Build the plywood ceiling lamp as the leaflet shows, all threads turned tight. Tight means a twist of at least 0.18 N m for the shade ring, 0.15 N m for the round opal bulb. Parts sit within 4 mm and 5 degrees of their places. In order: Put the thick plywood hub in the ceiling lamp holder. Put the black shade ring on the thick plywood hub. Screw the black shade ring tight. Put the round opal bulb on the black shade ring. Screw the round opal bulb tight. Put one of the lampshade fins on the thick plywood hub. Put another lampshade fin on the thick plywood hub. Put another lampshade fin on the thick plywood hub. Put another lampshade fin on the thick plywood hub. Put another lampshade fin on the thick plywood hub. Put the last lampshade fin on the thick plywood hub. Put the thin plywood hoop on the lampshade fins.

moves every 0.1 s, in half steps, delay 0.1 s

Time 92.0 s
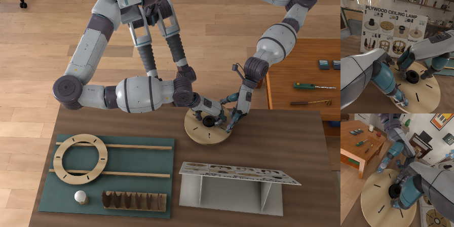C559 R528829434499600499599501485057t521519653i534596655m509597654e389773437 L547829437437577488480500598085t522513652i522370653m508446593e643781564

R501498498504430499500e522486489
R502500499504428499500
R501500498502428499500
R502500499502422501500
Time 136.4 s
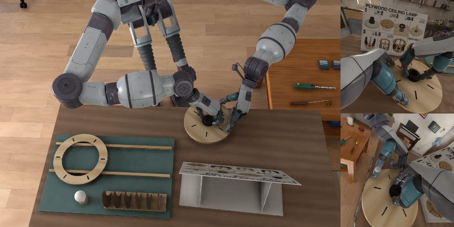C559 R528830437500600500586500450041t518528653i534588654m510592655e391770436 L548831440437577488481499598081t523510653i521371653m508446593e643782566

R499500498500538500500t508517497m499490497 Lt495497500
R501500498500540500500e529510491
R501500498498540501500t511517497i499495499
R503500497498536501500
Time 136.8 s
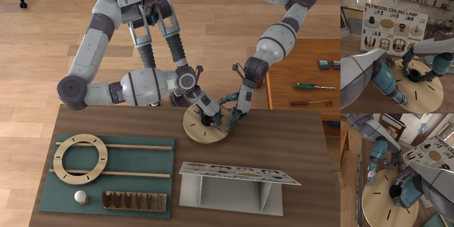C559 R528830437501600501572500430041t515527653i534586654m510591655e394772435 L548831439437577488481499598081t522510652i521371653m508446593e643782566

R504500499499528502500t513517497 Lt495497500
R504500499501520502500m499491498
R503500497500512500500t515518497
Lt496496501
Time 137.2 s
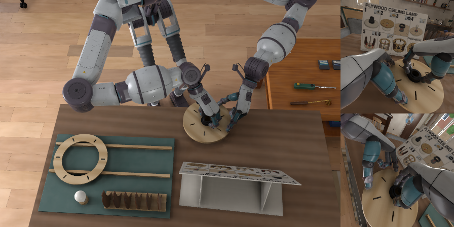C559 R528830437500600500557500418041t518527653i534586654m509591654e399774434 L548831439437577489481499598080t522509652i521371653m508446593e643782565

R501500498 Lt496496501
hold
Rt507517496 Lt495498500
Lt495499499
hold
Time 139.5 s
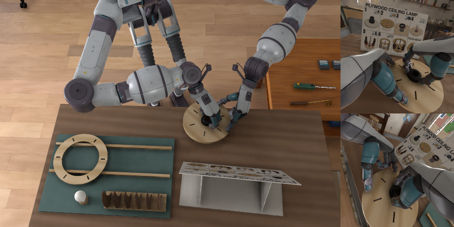C559 R528829436500600500555500416050t521523653i534590654m509595655e400775434 L548831439437577489481499598080t522509652i521371653m508446593e643782565

Rt500495500i500507500m500503500
Lt495498500
hold
hold
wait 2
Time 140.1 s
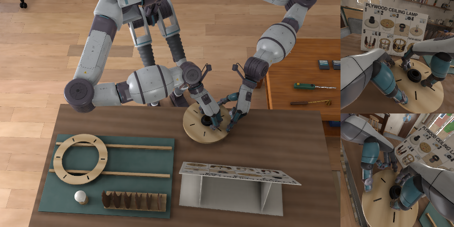C559 R528829436500600500555500416063t522516653i534599654m509600655e400775434 L548831439437577488481499598080t523509652i521371653m508446593e643782566

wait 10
Lt494498499
hold
Lt494497500
hold
hold
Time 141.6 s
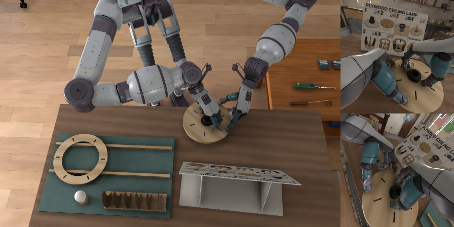C559 R528830436500600500555500416063t522516653i534599654m509600655e400775434 L548831439437577488481499598081t523509652i521371653m508446593e643782566

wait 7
Lt495496500
Lt494498499
Lt495498499
Lt495498500
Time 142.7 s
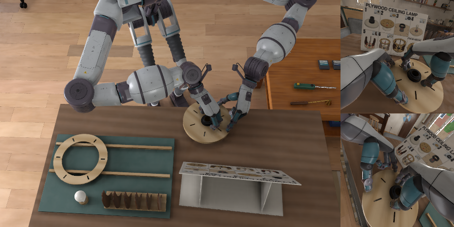C559 R528829436500600500555500416063t522516653i534599654m509600655e400775434 L547831440437577488481499598080t523509652i521371653m508446593e643782566

Lt494497500
Lt495497500
Lt496497500
hold
Li501499500
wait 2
Li500501500
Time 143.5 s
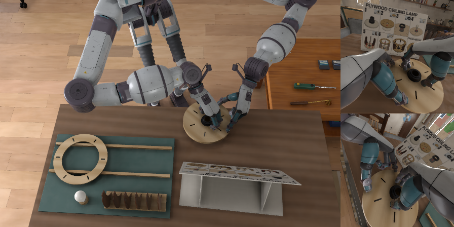C559 R528830436500600500555500416063t522516653i534599654m509600655e400775434 L548831439437577488481499598082t524510651i522370653m508446593e643782566

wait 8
Lt494497500
hold
hold
R500488500 L500500500
R500468500t500502500i500499500m500499500e503478495 L500488500
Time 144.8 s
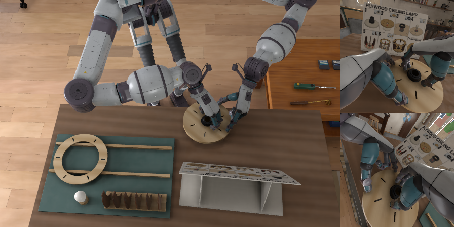C559 R528829436500600500555500416063t522516653i534599654m509600655e400774434 L547831440437577488481499598081t524510651i522371652m508446593e643782566

R494456494e494470495 L499482498
R486456488498500501500e481474499 L499482498t500500501
R461464476493500496500e450480513 L500488500498500501500t503504501
R436470461484500488500e407484530 Lt503505501
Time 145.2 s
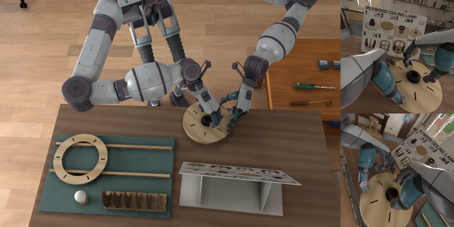C559 R527822435500600499555499416061t522518653i534599654m509599655e398770433 L547828439437577487480500598079t518508651i522371652m508446593e644782566

R416480452481500485500e382488546
R407484449479500487500 Lt501502500
R405488449479500492500
R406490451481500493500
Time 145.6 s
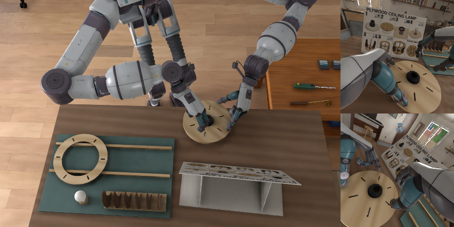C559 R511816425509599486554483418060t522518653i534598654m509599655e376767442 L547827439437577487480501598084t521513652i522371652m508446593e644781566

R406492453484500496500e400478568
R404492452488500502500e410472567
R404492452492500502500e420470568
R404492452495500504500
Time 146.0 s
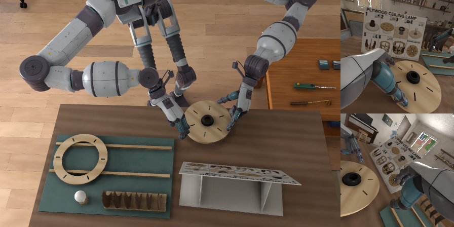C559 R488814413511596473554472421060t522518653i534598654m509599655e350761461 L547827439437577487480501598085t521513652i522371652m508446593e644781566

R404494454497502505500
R406494453500502506500
R406494451500500506500
R406494451498500507500
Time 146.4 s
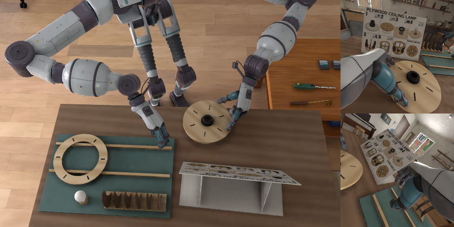C559 R467812403507596472555472421060t522518653i534598654m509599655e337756474 L547827439437577487480501598085t521513652i522371652m508446593e644781566

R404496452500500506500
R404496452500502506500
R405496449499502504500
R407496449499500504500
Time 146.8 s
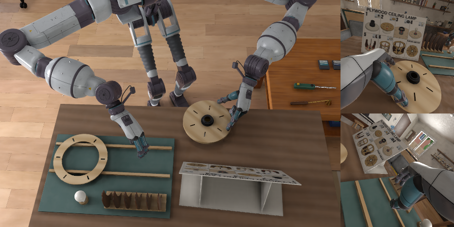C559 R446811392503596471556474421060t522518653i534598654m509599655e330753486 L547827439437577487480501598085t521513652i522371652m508446593e644781566

R408498446500500506500
R410498446502500506500
R409500442506500505500
R411502439509500503500
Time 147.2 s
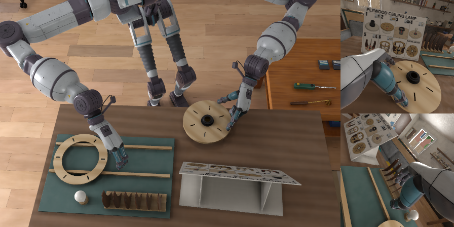C559 R429810382499596471557477421060t522518653i534598654m509599655e327751491 L547827439437577487480501598085t521513652i522371652m508446593e644781566

R413504434513500502500
R416504431517500501500
R422508428521500500500
R427512424525500499500
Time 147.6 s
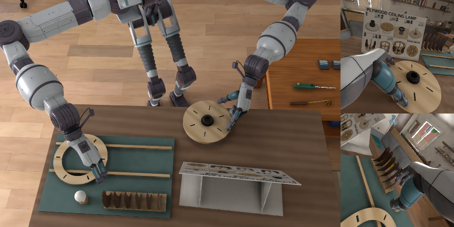C559 R407811367498598483557487419060t522518653i534598654m509599655e328752488 L547827439437577487480501598085t521513652i522371652m508446593e644781566

R437516429523500499500e533508444
R450516440520500498500e534502446
R465516454512502498500e528504460
R481520470
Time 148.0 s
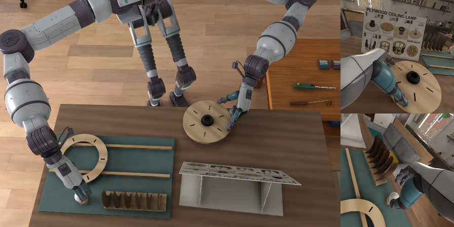C559 R395815353501600499557499418060t522518653i534598654m509599655e335753477 L547828439437577487480501598085t521513652i522371652m508446593e644782566

R492514486
hold
hold
hold
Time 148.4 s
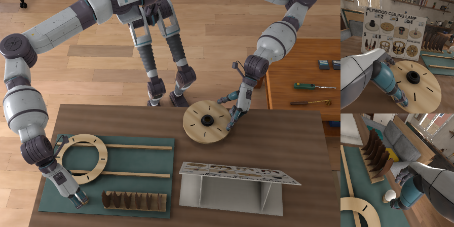C559 R393817351500600500557500418060t522518653i534598654m509599655e336754475 L547827439437577487480501598085t521513652i522371652m508446593e644781566

R500500500
hold
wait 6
R500504500
R499518504
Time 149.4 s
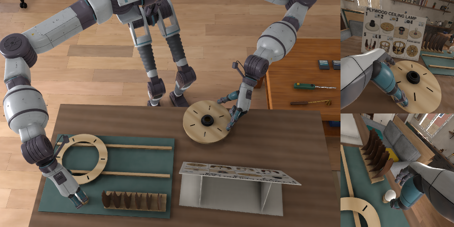C559 R393817351500600500557500418060t522518653i534598654m509599655e336754476 L547827439437577487480501598085t521513652i522371652m508446593e644781566

R498532507
R497542505
R498542501
R500540500
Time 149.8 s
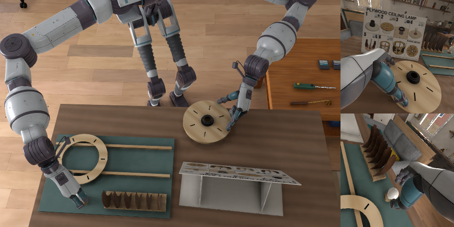C559 R392824352500600500557500418060t522518653i534598654m509599655e336755476 L547827439437577487480501598085t521513652i522371652m508446593e644781566

R502532499
R502518499501498502500
hold
R500500500500500500500
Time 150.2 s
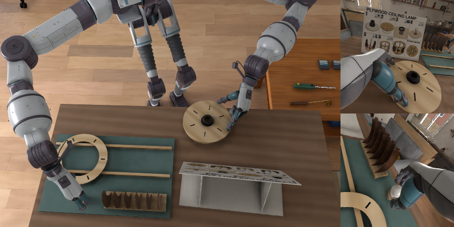C559 R393830352499600500557500418060t522518653i534598654m509599655e337756475 L547827439437577487480501598085t521513652i522371652m508446593e644781566

Rt499502500i500498500m500498500
Rt499505500i500495500m500495500
Rt500508500i500492500m500491500
Rt500510500i500490500m500489500
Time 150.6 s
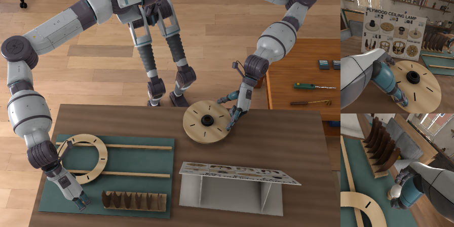C559 R393830352500600500557500418055t521521653i534595654m509596655e337756475 L547827439437577487480501598085t521513652i522371652m508446593e644781566

Rt500510500i500490500m500493500
Rt500505499i499498500m500497499
Rt501515497i499494499m500493498
Rt502524493i498490497m500488495
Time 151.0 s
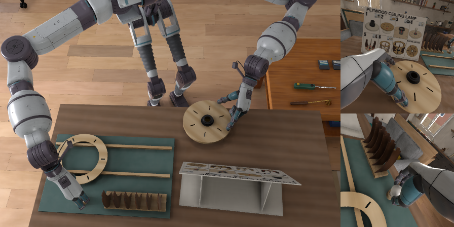C559 R393830352500600500557500418039t521529653i534588654m509588654e337756475 L547827439437577487480501598085t521513652i522371652m508446593e644781566

Rt502525493i499487497m500487495
Rt502526493i499485497m500485495
Rt502525493i499486497
hold
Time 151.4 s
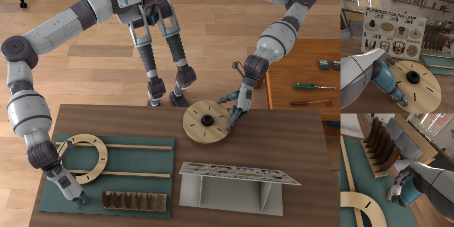C559 R393830352500600500557500418035t522531653i534586654m509587654e337756475 L547827439437577487480501598085t521513652i522371652m508446593e644781566

Rt502523494i498488497m499487496
Rt501521495i498489498m499488497
Rt501520495i498490498m500489497
Rt501519496i499491498m500490497
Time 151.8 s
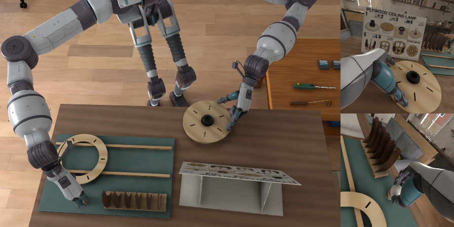C559 R393830352500600500557500418035t522530653i534586655m508586654e337756475 L547827439437577487480501598085t521513652i522371652m508446593e644781566

Rt501517496m500491497
Rt501516496i499492498
Rt501515496i499493498m500492497
hold
Rt501515497
Rt501517496i499492498m500491497
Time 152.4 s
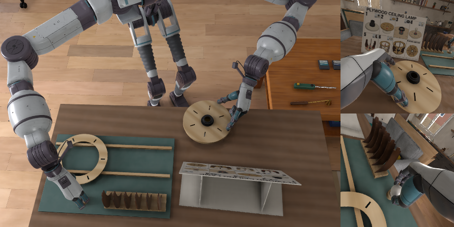C559 R393830352500600500557500418036t522530653i534586654m509586654e337756475 L547827439437577487480501598085t521513652i522371652m508446593e644781566

Rt501519496
hold
hold
hold
hold
Rt501517496
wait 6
R501476502t502525493i499489497m499488496
R503452503500496500500t502527493i498488497m499487496
R513436517494486502500t502528492i498486497m499485496
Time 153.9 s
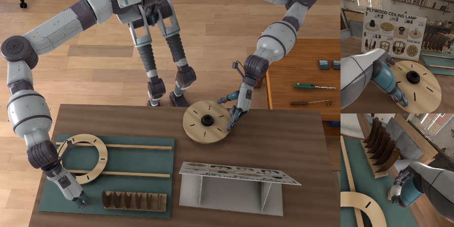C559 R393828352500600500557500418035t522530653i534585654m509586654e337756475 L547827439437577487480501598085t521513652i522371652m508446593e644781566

R529436535487478504500t502528492m500485495
R547444553480474504500
R563456562478470504500
R573470570481468506500t502526493i499487497m500487496
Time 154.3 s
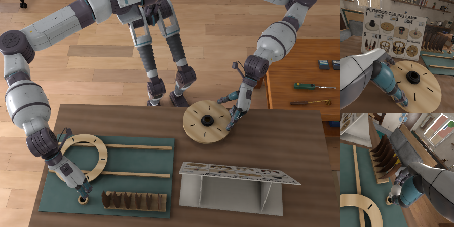C559 R399815358498600491568495427035t522530653i534585654m509586655e332753481 L547827439437577487480501598085t521513652i522371652m508446593e644781566

R580478570483468505500
R586486570485466505500t502524494i498488497
R588490569489466505500
R592490568493466504500t501522494i498489497m499488496
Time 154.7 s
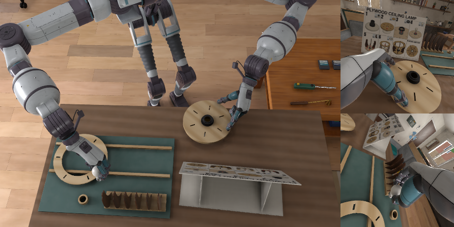C559 R418809374497597474586489450035t522530653i534585655m509586655e328751488 L547827439437577487480501598085t521513652i522371652m508446593e644781566

R593492566497466503500
R594496563501466504500
R594496561503466503500m500489496e521504464
R596496561503466503500e525504459
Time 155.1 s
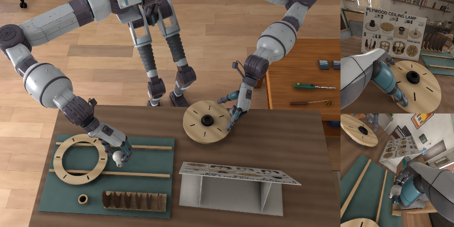C559 R438808388500596471596491473035t521530653i534585654m508586655e331752483 L547827439437577487480501598085t521513652i522371652m508446593e644781566

R597496558501466504500e528506456
R597498558501466504500e535508450
R597496556501466504500
R598498556501466504500
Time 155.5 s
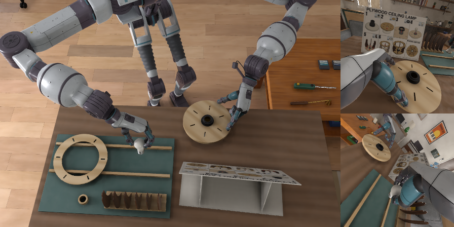C559 R456807399504596472600494494035t521530653i534585654m509586655e336753476 L547827439437577487480501598085t521513652i522371652m508446593e644781566

R598498554501466502500
R597498552501466502500
R598498554501466504500e566506434
R600500553506466505500e575504431 Le502494499
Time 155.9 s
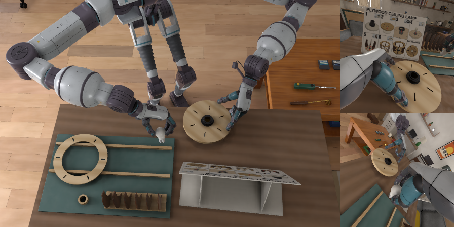C559 R478806411508596473598497520035t521530653i534585654m509586655e347756463 L547827439437577487480501598085t521513652i522371652m508446593e644781566

R601498549508466506500e587506428
R600500547513466509500e599510426
R599502545516468510500e608514429
R597502544518468511500e616510433
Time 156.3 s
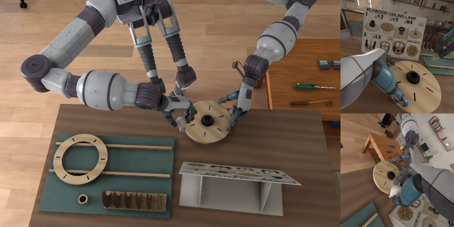C559 R499807422509598481590500544035t521530653i534585654m509586655e365757448 L547827439437577487480501598085t521513652i522371652m508446593e644781566

R592504543519470513500e622508440
R583508540517474514500e616510450
R571510533514478512500e603510462 L500496500
R547518523511482507500e570510477 L494494500502500501500
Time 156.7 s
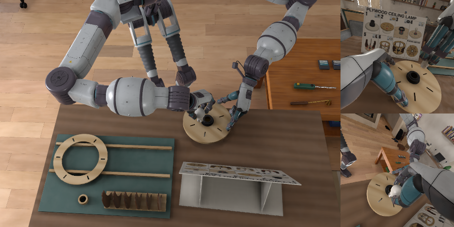C559 R519807432503600496578500563035t521530653i534585654m509586655e391759435 L548827439437577487480501598085t521513652i522371652m508446593e644780566

R526518515504488501500 L491490499
R510512505500494500500 L492500500
L496508501
L500510500
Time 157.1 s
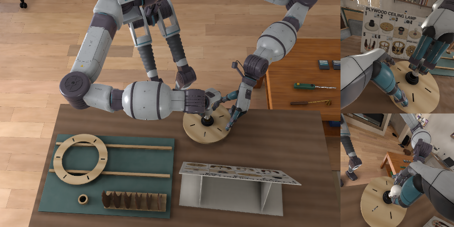C559 R526811435500600500571500570035t521530653i534585654m509586655e401761431 L546826439437576488480500598085t521513652i522371652m508446593e644781565

hold
hold
R498500501t503522494m500488496 L498500501
hold
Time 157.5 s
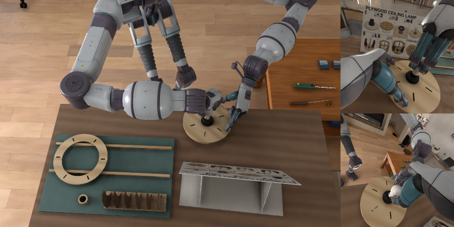C559 R526811435499600500571500570035t521530653i534585654m509586655e401761431 L546828439437576488480500598085t521513652i522371652m508446593e644781565

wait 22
Rt501522494
hold
hold
hold
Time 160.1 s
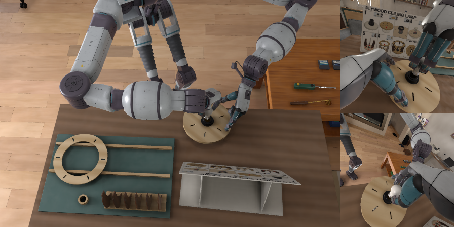C559 R526811436500600500571500570035t522530653i534585654m509586655e401761431 L546828439437576488480500598085t521513652i522371652m508446593e644781565

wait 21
R502510499
R504520501
R504520499499500498500
R503514497
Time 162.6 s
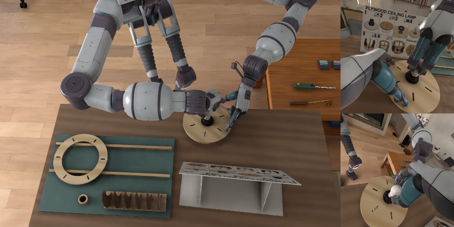C559 R527814435500600500571500570035t522530653i534585654m509586655e402763431 L546828439437576488480500598085t521513652i522371652m508446593e644781565

R501510498
R500508500
R500508500
R500506500
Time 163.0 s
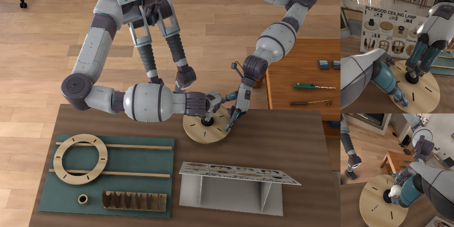C559 R527816435500600500571500570035t522530653i534585654m509586655e402764432 L546828439437576488480500598085t521513652i522371652m508446593e644781565

R500504500
hold
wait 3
R500504500500502500500t501519496i499491498m499490497
R500504500500520500500t501517497i499492498m499491497
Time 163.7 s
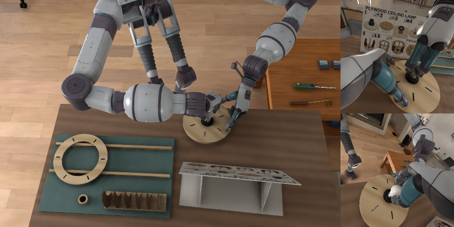C559 R527816435500600500572500570035t521530653i534585654m509586655e402764432 L546828439437576488480500598085t521513652i522371652m508446593e644781565

R500504500500542500500t501516497e461486510
R500504500500560500500t501515497i499493498m500492497
R500504500499572498500t501514497
R500504500499574498500m500493498
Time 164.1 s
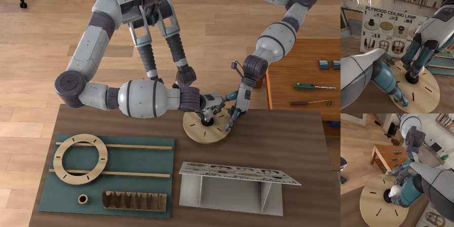C559 R527816435499600500591501542035t521529653i534585654m508586655e396762433 L546828439437576487480500598085t521513652i522371652m508446593e644781565

R500504500499572498500i499494499e458480513
R500504500499570496500i499493499e472494511
R500504500499568496500
R499504498499570498500
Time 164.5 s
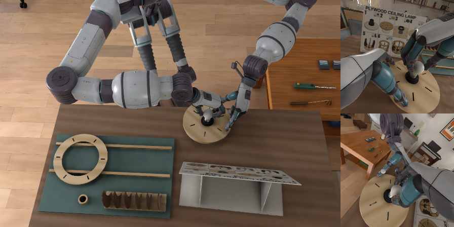C559 R527816435500600500600500491036t521529653i534585654m508586655e388758436 L546828439437576488480500598085t521513652i522371652m508446593e644781565

R499504498499570498500
R500504500498574499500
R502504499498582501500
R501504498498586501500e565518480
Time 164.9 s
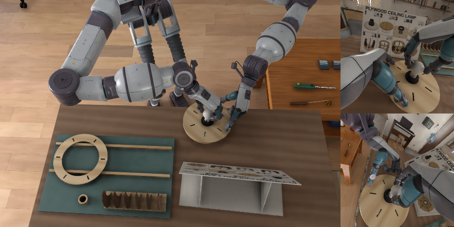C559 R527817436500600501576500435036t521530653i534585655m508586655e392762434 L546828439437576488480500598085t521513652i522371652m508446593e644781565

R501504498498586501500
R502504499498582501500e585512478
R502504499498566501500t501513498
R500504500499548502500
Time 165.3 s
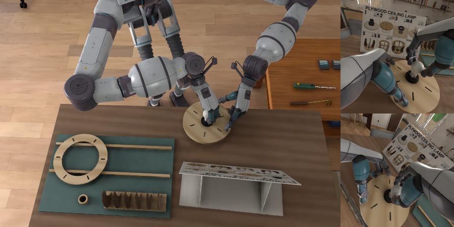C559 R527817435501600501528500404036t521529653i534585655m508586655e407765430 L546828439437576488480500598085t521513652i522371652m508446593e644781565

R500502500499526502500
Rt502512498i499494499
Rm500493498 L500500500
Rt502511498m500494498
